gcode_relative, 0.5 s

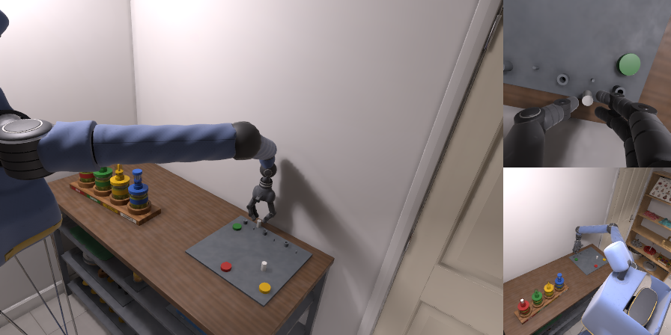R 851 -586 66, -1 3 -100, 1 100 3, 28, tips 0 -26 177, 15 24 178, -15 25 178. Base. Camera -346 -1066 951, 82 38 -44, 46 -88 10

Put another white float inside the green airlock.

G91 G1 X-0.7 Y-0.1 Z-7.5 A0.0 B0.0 C0.0 S15.7
M100 (thumb) 0.0 7.1 0.0
M100 (index) 0.0 -6.1 0.1
M100 (middle) 0.0 -5.1 0.0
